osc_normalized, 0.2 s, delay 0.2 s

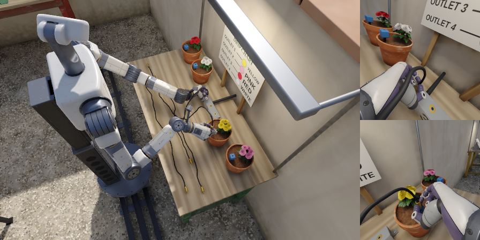R 581 -275 157, 75 17 -64, 36 -91 18, 1, tips 24 33 108, 19 55 109, 6 43 65, -10 40 59, -20 38 54. L 701 -19 73, 68 -44 -59, -55 -84 0, 0, tips 18 -36 105, 19 -56 107, 7 -43 72, -10 -40 64, -21 -39 58. Base. Camera 165 -751 1285, 21 46 -86, 91 -41 0

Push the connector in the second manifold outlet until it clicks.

[0.000, 0.000, 0.000, 0.000, 0.000, 0.000, 1.00, 0.000, 0.000, 0.000, 0.000, 0.000, 0.000, 0.000, 0.000, 0.000, 0.000, 0.000, 0.000, 0.000, 0.000, 0.000, 0.004, -0.006, -0.015, 0.000, 0.000, 0.000, 1.00, 0.000, 0.010, 0.007, -0.001, -0.008, 0.000, 0.000, 0.000, -0.007, 0.000, 0.000, 0.000, 0.001, -0.003, -0.010, 0.000, 0.000, 0.000]
